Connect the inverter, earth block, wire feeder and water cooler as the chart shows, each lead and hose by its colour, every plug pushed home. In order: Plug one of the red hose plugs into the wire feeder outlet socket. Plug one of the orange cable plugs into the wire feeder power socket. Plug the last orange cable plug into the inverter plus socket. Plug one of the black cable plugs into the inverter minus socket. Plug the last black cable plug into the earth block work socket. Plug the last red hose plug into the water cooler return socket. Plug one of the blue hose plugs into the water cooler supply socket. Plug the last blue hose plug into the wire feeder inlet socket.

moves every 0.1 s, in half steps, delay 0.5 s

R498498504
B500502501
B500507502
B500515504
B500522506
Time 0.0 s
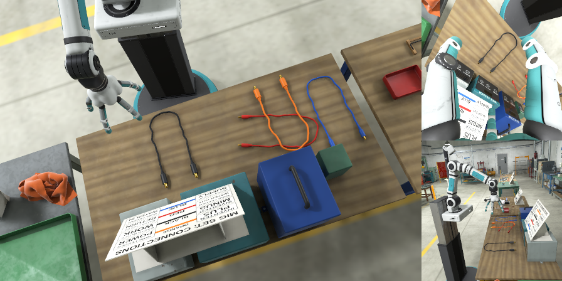C570 R398749374500600500600500507158t500410647i585472647m553573647r447573647l415472647e393644466

B500529509
B501536511
B501542512
B500547514
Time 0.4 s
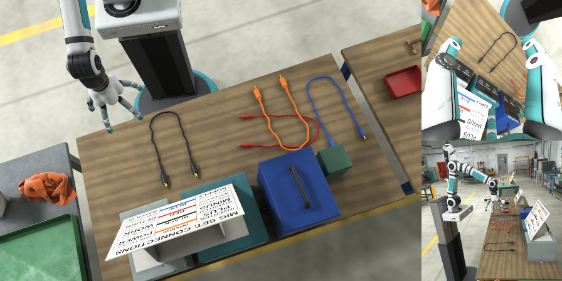C570 R401749374500600500600500507158t500410647i585472647m553573647r447573647l415472647e396644467

B500552516
B500556517
B500559517
B500562518
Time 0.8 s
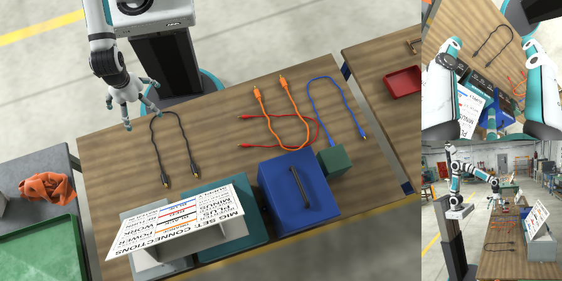C570 R420749375500600500599500510158t500410647i585472647m553573647r447573647l415472647e412644467

R499498502 B500564519
B500564519
B500564519
B500563519
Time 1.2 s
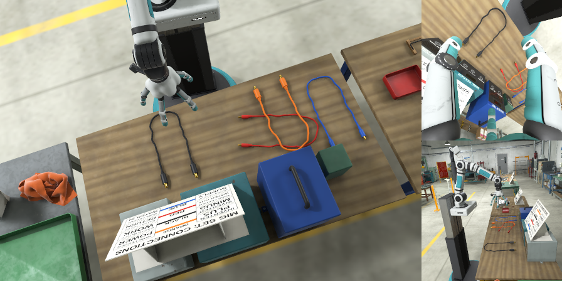C570 R450749379500600500599500515158t500410647i585472647m553573647r447573647l415472647e437644470

B500561518
B500558517
B500554516
B500550515
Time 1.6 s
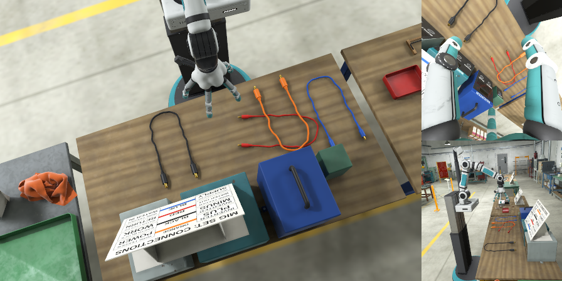C570 R485749384500600500598500521158t500410647i585472647m553573647r447573647l415472647e467644475

B500545513
B500539512
B500533510
B500527508
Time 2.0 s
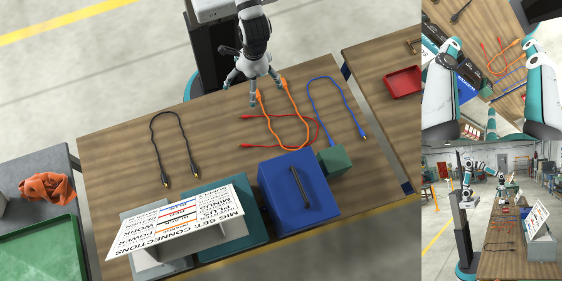C570 R517749392500600500597500526158t500410647i585472647m553573647r447573647l415472647e493644481

B500520506
B500512504
hold
hold
